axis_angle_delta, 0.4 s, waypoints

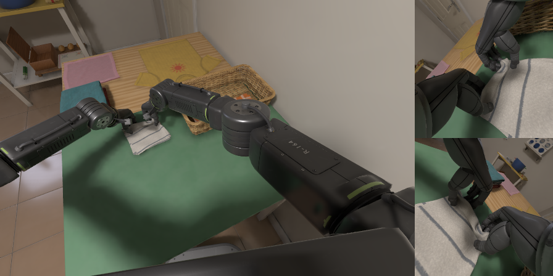R 620 136 813, -7 3 -100, 74 67 -3, 21, tips 13 22 104, 18 56 106, 3 55 105, -11 50 103, -23 57 92. L 596 213 814, -5 -7 -100, -99 14 4, 22, tips 12 -21 104, 18 -55 105, 3 -57 105, -11 -51 102, -23 -56 92. Base. Head -8 55. Camera 124 -8 1373, 57 -8 -82, -14 -99 0

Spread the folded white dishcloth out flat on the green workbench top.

right position: -0.5 -0.5 -0.4; rotation: 0.38 0.93 0.02 0.1; gripper: 0.9; thumb: 0.0 0.5 0.1; index: -0.1 -0.9 0.0; middle: 0.0 -0.8 0.0; ring: 0.0 -1.0 -0.1; little: 0.0 -0.9 0.0
left position: -0.6 0.1 -0.4; rotation: 0.43 0.30 0.85 0.1; gripper: 1.0; thumb: 0.1 -0.6 0.0; index: 0.0 0.6 0.0; middle: 0.0 0.8 0.0; ring: 0.0 1.0 0.0; little: 0.0 0.9 0.0
base: 0.0 0.0 0.0
